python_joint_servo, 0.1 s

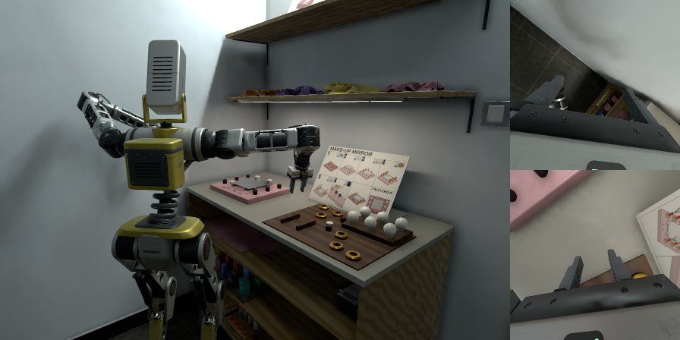R joints 54 101 -71 104 -79 57 -29, 353 -488 82, 26 14 -95, 49 -87 0, 46. L joints 139 44 -144 122 -84 74 -48, 393 287 168, 12 32 -94, 94 -34 0, 110. Torso joints 386. Base. Camera -1018 -482 493, 96 14 -22, 14 -99 -1
right.servo_j([0.948, 1.763, -1.242, 1.823, -1.382, 0.995, -0.500])
right.gripper.move(0.046)
left.servo_j([2.421, 0.771, -2.514, 2.127, -1.470, 1.294, -0.836])
left.gripper.move(0.110)
torso.move(0.386)
base.move(0.000, 0.000, 0.000)

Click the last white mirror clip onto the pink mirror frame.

right.servo_j([1.013, 1.885, -1.371, 1.822, -1.277, 0.980, -0.736])
left.servo_j([2.420, 0.770, -2.515, 2.127, -1.471, 1.292, -0.835])
